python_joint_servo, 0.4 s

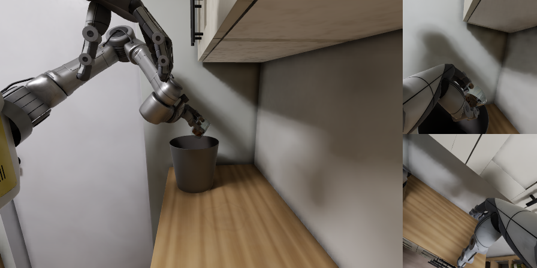R joints 119 60 -66 106 -85 97 -107, 482 -72 464, 0 0 -100, 100 0 0, 104, tips 9 -10 133, 25 112 135, 7 113 135, -11 113 131. L joints 123 61 -124 116 -125 98 -5, 633 363 283, 71 27 -65, 5 -94 -34, 47, tips 13 -17 134, 25 -81 136, 6 -80 135, -11 -78 131. Torso joints 770. Camera 578 -418 451, 7 96 -25, 100 -7 0
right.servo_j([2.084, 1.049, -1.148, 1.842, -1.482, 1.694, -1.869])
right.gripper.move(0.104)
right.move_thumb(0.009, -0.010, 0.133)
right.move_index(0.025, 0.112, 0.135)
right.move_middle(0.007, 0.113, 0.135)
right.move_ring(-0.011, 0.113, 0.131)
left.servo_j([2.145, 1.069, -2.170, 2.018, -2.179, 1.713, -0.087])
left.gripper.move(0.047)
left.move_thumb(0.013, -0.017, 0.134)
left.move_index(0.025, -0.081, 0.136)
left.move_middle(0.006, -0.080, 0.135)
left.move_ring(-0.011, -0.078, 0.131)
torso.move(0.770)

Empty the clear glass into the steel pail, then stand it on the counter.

right.servo_j([2.084, 1.049, -1.149, 1.840, -1.484, 1.694, -1.870])
left.servo_j([2.249, 1.247, -2.305, 2.141, -2.218, 1.697, -0.264])
left.gripper.move(0.033)
left.move_thumb(0.015, -0.040, 0.130)
left.move_index(0.025, -0.070, 0.134)
left.move_middle(0.006, -0.072, 0.133)
left.move_ring(-0.011, -0.074, 0.131)
